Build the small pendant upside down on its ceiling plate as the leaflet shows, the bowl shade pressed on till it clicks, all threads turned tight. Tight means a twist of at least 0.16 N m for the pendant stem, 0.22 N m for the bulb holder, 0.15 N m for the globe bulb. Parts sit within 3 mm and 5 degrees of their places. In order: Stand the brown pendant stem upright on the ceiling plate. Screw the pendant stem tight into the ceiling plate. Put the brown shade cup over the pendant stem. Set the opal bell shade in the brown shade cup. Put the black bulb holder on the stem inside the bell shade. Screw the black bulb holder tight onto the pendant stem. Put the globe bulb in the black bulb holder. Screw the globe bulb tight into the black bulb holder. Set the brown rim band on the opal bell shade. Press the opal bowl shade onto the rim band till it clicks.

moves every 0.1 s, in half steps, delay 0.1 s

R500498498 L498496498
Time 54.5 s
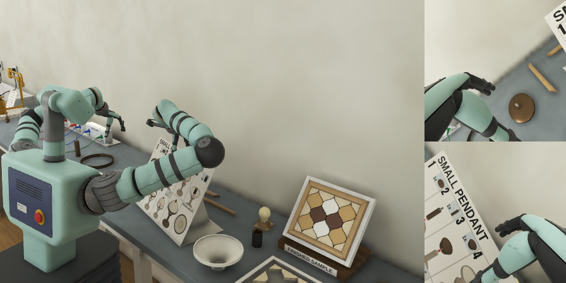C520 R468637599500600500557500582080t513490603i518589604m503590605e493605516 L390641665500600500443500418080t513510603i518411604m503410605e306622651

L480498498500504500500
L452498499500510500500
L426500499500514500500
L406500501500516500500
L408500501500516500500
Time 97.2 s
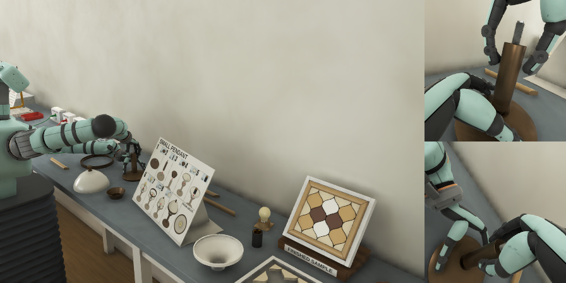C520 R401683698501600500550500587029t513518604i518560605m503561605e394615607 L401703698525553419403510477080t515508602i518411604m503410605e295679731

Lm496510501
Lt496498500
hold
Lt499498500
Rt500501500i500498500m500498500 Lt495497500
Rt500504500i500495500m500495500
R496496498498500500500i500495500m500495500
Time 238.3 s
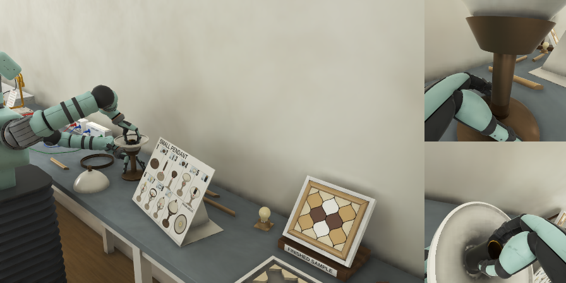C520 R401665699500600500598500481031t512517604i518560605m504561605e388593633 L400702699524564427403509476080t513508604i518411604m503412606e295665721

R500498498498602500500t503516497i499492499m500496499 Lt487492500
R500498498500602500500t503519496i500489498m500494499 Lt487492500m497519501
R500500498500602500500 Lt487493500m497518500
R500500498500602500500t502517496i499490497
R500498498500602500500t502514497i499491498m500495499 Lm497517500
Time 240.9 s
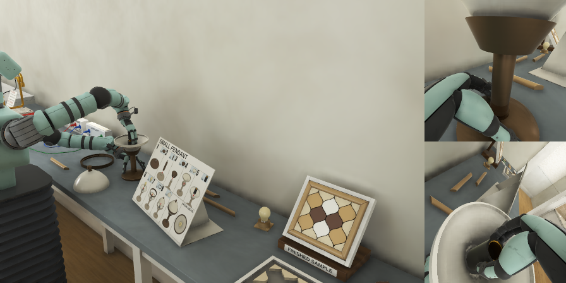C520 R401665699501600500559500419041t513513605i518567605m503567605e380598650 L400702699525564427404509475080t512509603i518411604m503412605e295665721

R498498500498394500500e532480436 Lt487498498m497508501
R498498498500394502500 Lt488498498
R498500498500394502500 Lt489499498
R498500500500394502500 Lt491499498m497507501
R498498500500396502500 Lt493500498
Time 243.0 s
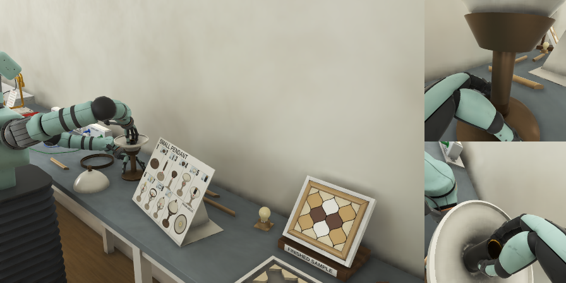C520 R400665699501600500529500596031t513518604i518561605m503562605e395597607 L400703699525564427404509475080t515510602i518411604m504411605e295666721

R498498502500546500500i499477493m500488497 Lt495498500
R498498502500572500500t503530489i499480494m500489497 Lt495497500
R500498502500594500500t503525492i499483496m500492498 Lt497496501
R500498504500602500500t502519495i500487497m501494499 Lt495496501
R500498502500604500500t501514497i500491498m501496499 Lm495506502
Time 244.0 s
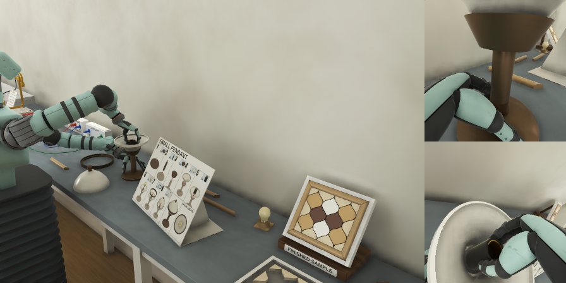C520 R401665699500600500596500472032t512517604i518561605m504561605e387593637 L400703699524564427403509476080t515508603i518411604m504410605e295666720

R500498500500602500500t504524493i499486496m500493498
R500498498500602500500t504528491i499483495m500491497
R500498498500602500500t504527492 Lm495507501
R500498498500602500500t504525493m501491498
R500498498500602500500t504524493i499485496m501492498
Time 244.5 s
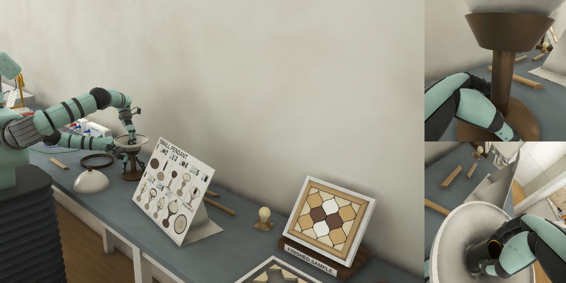C520 R401665699501600500528500404030t512518604i518561605m503561605e379600653 L400703699525564427403509476080t515509603i518411604m504410605e295666721

R498498498500602500500t503521494i499486497m501493498
R498498498500594500500t503518496i499489498m501494499
R500498498500556500500t502515497i499490498m501495499
R498498498500518500500t502513497i499491498m500496499 Lm495507501
R498498498t501511498i500492498
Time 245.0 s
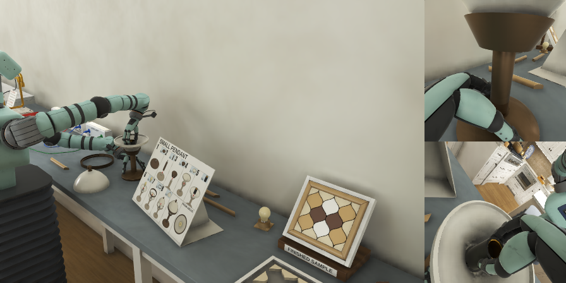C520 R401665699500600499447500415031t513518605i518562605m503562605e376611659 L400703699525564427403509476080t515509603i518411604m503410605e295666721

Rt501509498
Rt501510498
Rt501513497i499490498m501495499
Rt500507499i499495499m500497499
R498498498500498500500t499500500i500501500m499500500 Lm495508502
R498498498500490500500t500499500m500501500
R500498498500480500500t500498500i500502500m500502500
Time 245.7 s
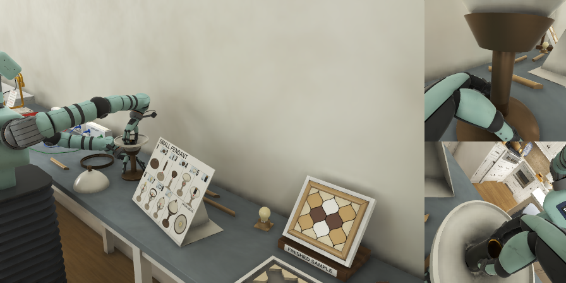C520 R401665699500600499446500416032t514517605i518563605m502562605e376611659 L400703699525564427403509476080t515509603i518411604m503410605e295666721

R500498498500456500500t500498500i500502500m501503500 Lm495508501
R498498498500422500500t500497500i500503500m500503500e505472489
R498498498500400500500t500497500m500503500
R500498500500394500500t500497500i500501500m500501500
R498498500500394500500t499498500
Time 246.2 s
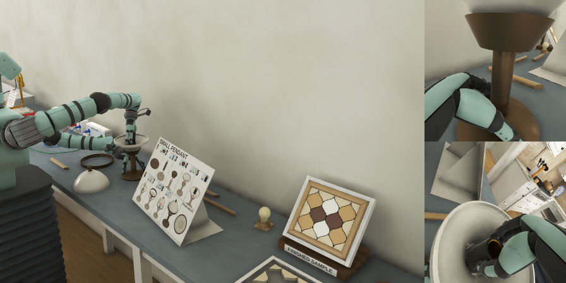C520 R401665699500600500500500400039t514514605i518566605m503566605e378604656 L400703699525564427403510476080t515509603i518411604m503410605e295666721

R498498500500394500500m501500500
R498498500500394500500e527472451
R498498500500394500500
R498498500500394502500
R498498500500396502500
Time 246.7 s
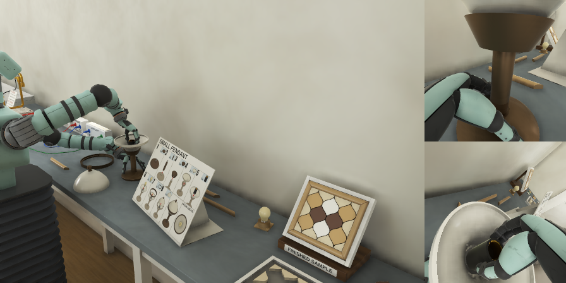C520 R401665699501600500587499450041t513512605i518566605m503566605e384594642 L400703699525564427403510476080t515509603i518411604m503410605e295666721

R498498498500396500500
R498500498500394500500
R498500498498394502500
R498498498498394502500 Lm495508501
R500500498500394502500
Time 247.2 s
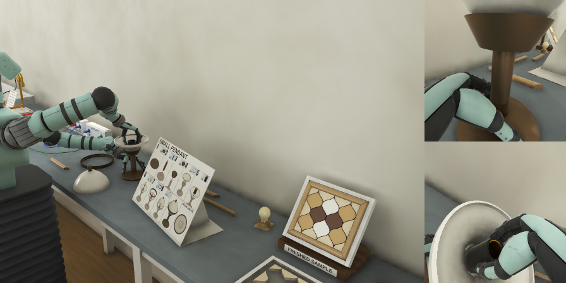C520 R400665699501600499587500549041t513512605i518566605m503566605e392592620 L400703699525564427403510476080t515509603i518411604m503410605e295666721

R500500498500394502500
R502498500500420502500
R504498502502464502500
hold
hold
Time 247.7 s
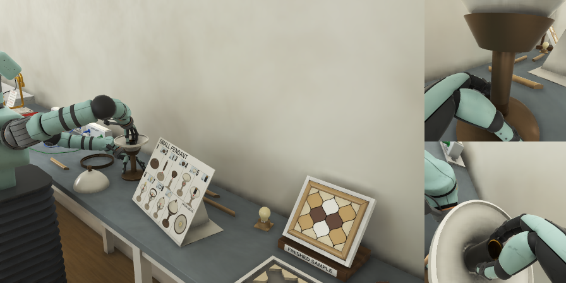C520 R400665699501600500527500596041t513512605i518566605m503566605e395597607 L400703699525564427403510476080t515509603i518411604m503410605e295666721

hold
Rt500505500i500495500m500495500
hold
R498496502500502500500t500505500i500495500m500495500
Rt500506499i499496499m500498499
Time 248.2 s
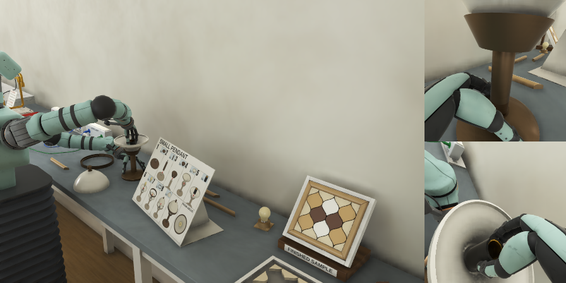C520 R400665699501600500527500596034t513515605i518563605m503562605e395597607 L400703699525564427403510476080t515509603i518411604m503410605e295666721

R498498500500504500500t501522494i499487497m500494498
R498498500500512500500t503535487i499478493m500489496
R498498500500528500500t504535486i499478493m500488496 Lm496508501
R500498502500548500500t504534487i499477493m500487496
R500498502500572500500t503528490i499481494m501489497
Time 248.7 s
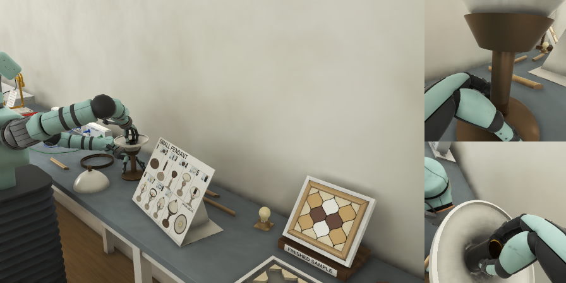C520 R400666699500600500543500590030t513519604i518561605m503561605e395596608 L400703699525564427403510476080t515509603i518411604m503410605e295666721

R500498502500592500500t502521494i500486497m501492498
R502498502500602500500t501514497i500491498m501495499
R502498502500604498500t501512498i499492499m500496499
R500498502500604498500t501510498i499494499
R500498500500604500500i499495499
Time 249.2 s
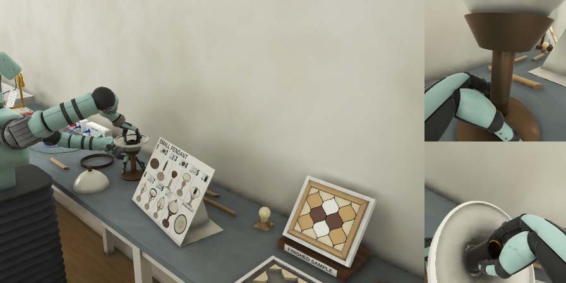C520 R400665699500600500598500522031t512516605i518560605m504561605e391593624 L400703699525564427403509476080t515509603i518411604m503410605e295666720

R500498500500604500500t502510498m500497499
R500498500498604500500t502513497i499493498m500496499 Lm496509502
R500498498498604500500t502517496i499491498m500495499
R500498498500602500500t503520495i499489497m500493498
R500498498500602500500t503522494i500487497m500492498
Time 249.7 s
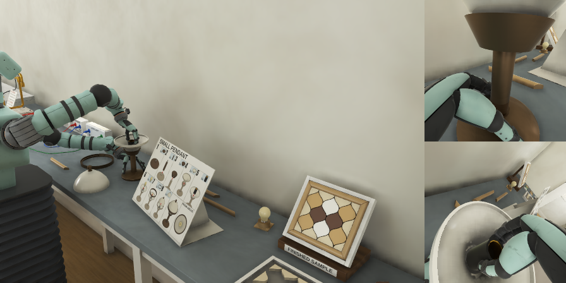C520 R401666699500600500570500429031t512517604i518561605m503561605e383595645 L400703699525564427403510476080t515509603i518411604m504410605e295666721

R500498498500602500500
R498498498500602500500
R498498498500602500500t503520495
R498498498500602500500
R498498498500594498500t502518496i499488497m501493498 Lm495508501
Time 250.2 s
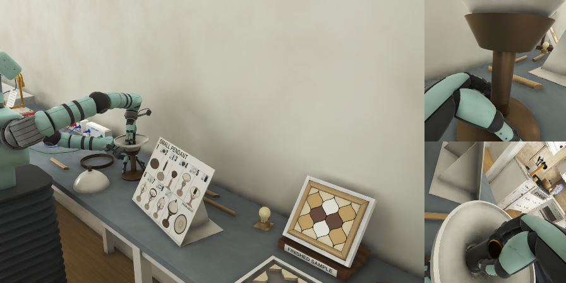C520 R401666699500600500478500402030t514518604i519561605m503561605e376605657 L400703699525564427404510476080t515509602i518411604m504411605e295666721

R498498498500556498500t501516496i499489497m501494498
R498498498502518500500t500514497i499490498
hold
R500498498500498500500
hold
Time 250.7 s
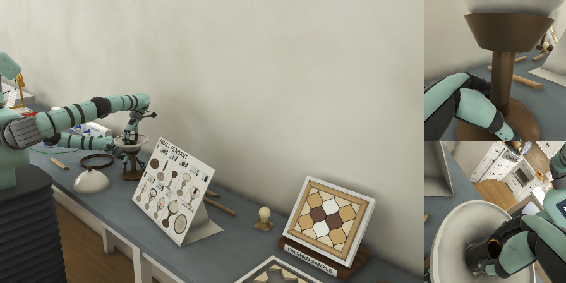C520 R401666699500600500445500417031t513517604i519561605m504561605e377610658 L400703699525564427404510476080t515509602i518411604m503410605e295666721

Rt501515497
Rt501511498i499493499m500496499
R498498498500496500500t500504500i500497500m500498500
R498498498500492500500t500499500i500501500m500501500 Lm496508501
R498498500500484500500t500499500i500501500m500501500
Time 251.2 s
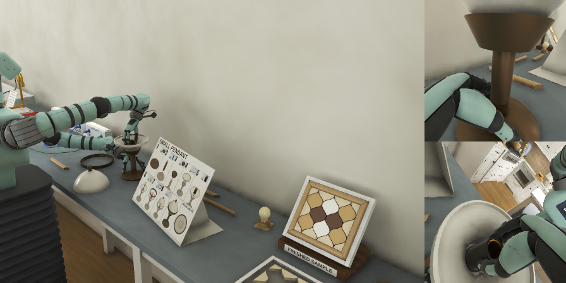C520 R401666699500600499446500416032t513517605i519562606m504562605e376611659 L400703699525564427403510476080t515509602i518411604m503410605e295666721

R500498500500472500500t500498500i500502500m500502500
R500498498500440500500t500498500i500502500m500502500e501480492
R500498498500408500500t500496500i500503500m500504500
R498498500500394500500
R498498500500394500500t499498500i500501500m500501500
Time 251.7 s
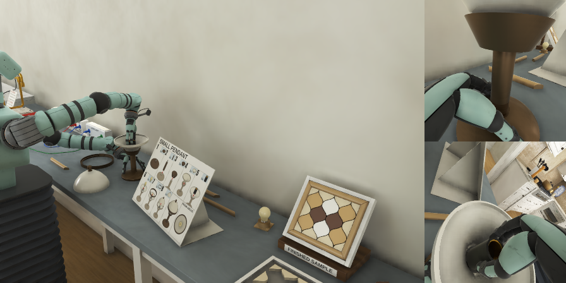C520 R401666699500600499500499400039t514513605i519565606m504566606e377605657 L400703699525564427403510476080t515509602i518411604m504410605e295666721

R498496500500394500500i499500500e524466459
R498498500500394500500
R498498500500394500500
R498498500500394500500
R498498500500394502500
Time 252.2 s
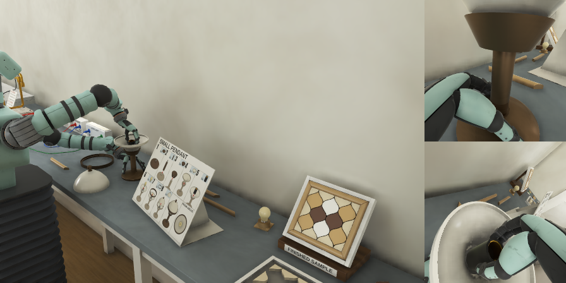C520 R401665699501600500587499450041t513512605i518566606m504566606e383594644 L400703699525564427403509476080t515509603i518411604m503410605e295666721

R498498498500396502500
R498498498500394502500
R498500498500394502500
R498500498500396500500
R500498498500394500500
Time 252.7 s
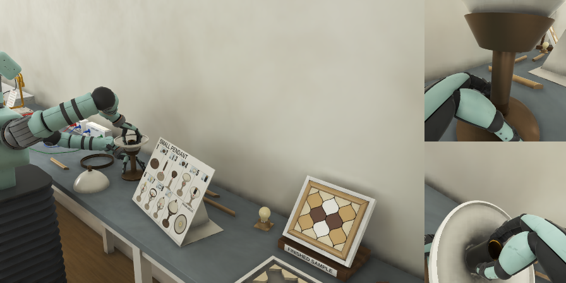C520 R400665699501600500587500549041t513512605i518566606m504566606e392592622 L400703699525564427403509476080t515509603i518411604m503410605e295666721

R500500498498394502500
R500500498498402502500
R504498502502440502500
hold
R500500500500498502500
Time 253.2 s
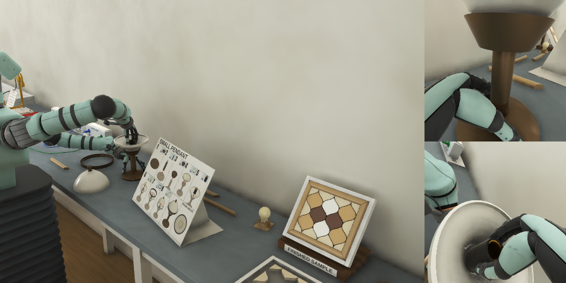C520 R400665699501600500527500596041t513512605i518566606m504566606e395596607 L400703699525564427403509476080t515509602i518411604m504410605e295666721

hold
Lm495508501
Rt500503500i500496500m500497500
Rt500505500i500494500m500494500
R498498502500502500500t500505500
Rt500505500i500499500m500496500
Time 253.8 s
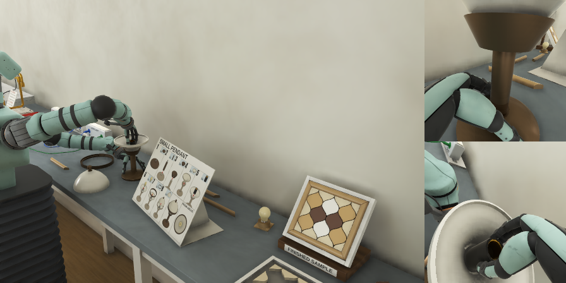C520 R400666699500600500527500596035t513515605i518563606m504563606e395597607 L400703699525564427403510476080t515509602i518411604m503410605e295666721

R498498500500502500500t501509498i500493498m500497498
R500498500500504500500t502521494i499486496m500494497
R500498500500510500500t503528490i499481494m500490496
R498498500500528500500t502526491m500491497
R498498500500548500500t502526492i499481495m500490498
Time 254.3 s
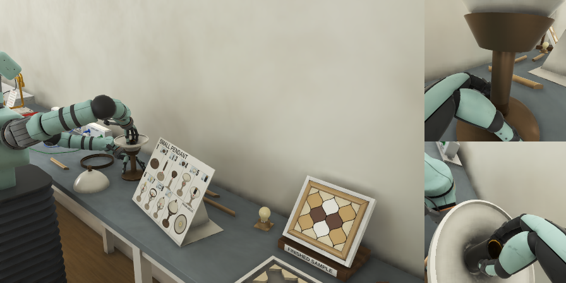C520 R400666699500600500534500594030t513518604i518560605m503561605e395596607 L400703699525564427403510476080t515509602i518411604m503410605e295666721

R500498502500572500500t502525492i499482495 Lm496508502
R500498502500594500500t502523494i499483496m501491498
R500498502500602500500t501520495i499486497m501493498
R500498502500604500500t501516496i500489497m501495498
R500498502498604498500t501512498i500492498m500496499
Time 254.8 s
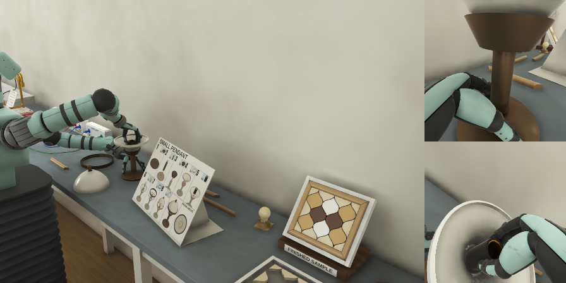C520 R400666699500600500591500541030t512517604i518560605m503561605e393593619 L400703699525564427403510476080t515509603i518411604m503410605e295666721

R500498500498604498500t501509498i500494498m500497499
R500498500500604500500i499495499
R500498500500604500500t502511498i499494499
R500498500500602500500t503516497i499491498m501495499
R498498498500602500500t503522495i499487497m501493498 Lm495508501
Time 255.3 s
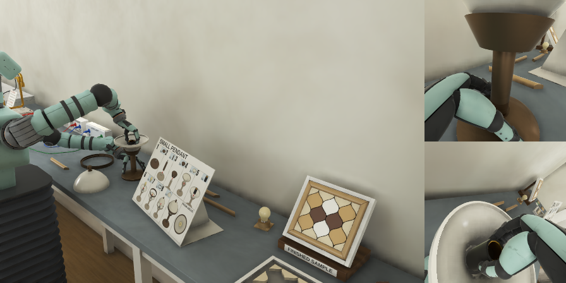C520 R401666699501600500583499445031t512516604i518560605m503561605e384593642 L400703699525564427403510476080t515509603i518411604m504410605e295666721

R498498498500604500500
R500498500500604502500i499486497m500492498
R500498498500602500500t503519495i499487497
R500498498500600500500t503517496i499488497m500493498
R498498498502600500500t503514497i499489498m501494499
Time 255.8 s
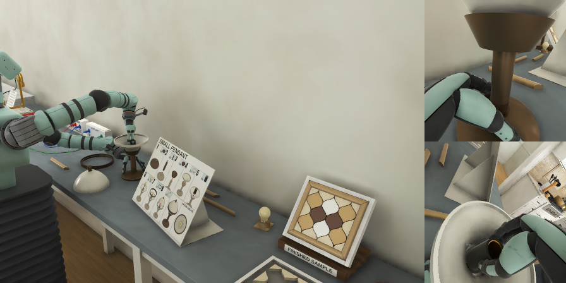C520 R401666699501600499498499400030t512518604i518560606m503561605e377602656 L400703699525564427403510476080t515509603i518411604m503410605e295666721

R498498498502594500500t502512498i499490498m501495499
R500498498500558500500t502511498i499491498
R498498500500518500500t501510498i499491498
R498498500500502500500t501509498i499492498m500495498
Rt501508498
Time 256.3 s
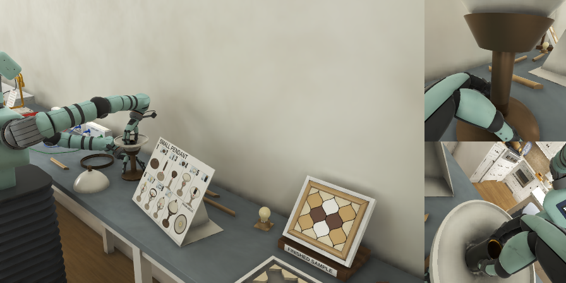C520 R401666699500600500445500416031t513517605i518561606m504562606e376611659 L400703699525564427403510476080t515509602i518411604m503410605e295666721

hold
Rt501507499i499493499m500496499
R500498498500496500500t500503500i500498500m500499500
R500498498502492500500t500499500i500501500m500501500 Lm496508501
R498498500502484500500t500499500i500501500m500501500
R500498500500470500500t500498500i500502500m500502500
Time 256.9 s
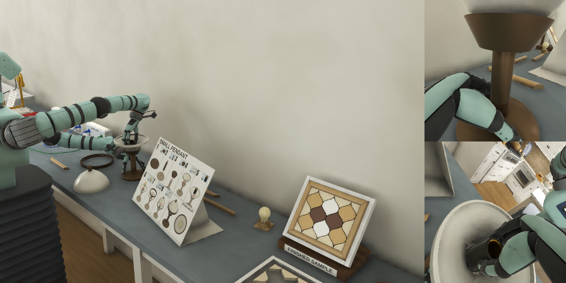C520 R401666699500600500447500415033t513517605i518562606m503562606e376610658 L400703699525564427403510476080t515509602i518411604m503410605e295666721

R500498498500438500500t500497500i500502500m500502500
R500498498500408500500t500496500i500503500m500504500e509466485
R498498500500394500500t500497500i500503500m500503500
R498498500500392500500m500501500
R498496500500394500500i499500500
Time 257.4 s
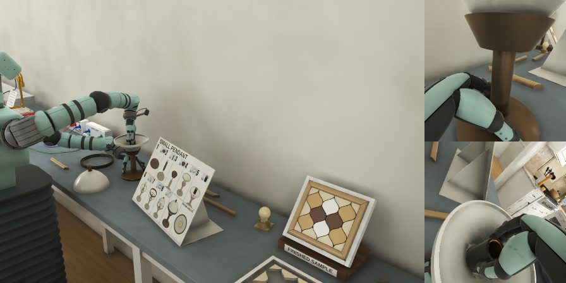C520 R401666699500600500511500401041t513513604i518566606m503567606e378603655 L400703699525564427403510476080t515509602i518411604m504410605e295666721

R498498500500394500500
R498498500500394500500
R498498500500396500500e532482438
R498498500500396500500
R498498498500394500500
